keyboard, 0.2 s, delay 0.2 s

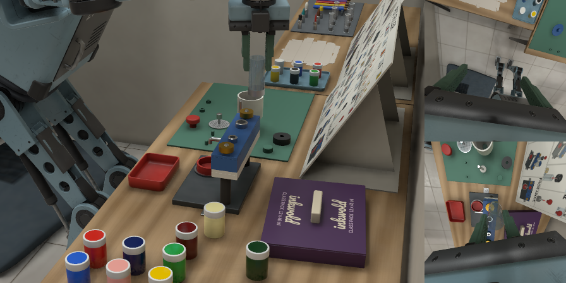R 90 476 1290, 1 100 0, 100 -1 3, 31. L 19 346 1951, 0 100 0, -26 0 -96, 110. Camera 703, 0 45 89, 100 -1 0

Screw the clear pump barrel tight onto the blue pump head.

R> a7 r5 s13 q16 x10
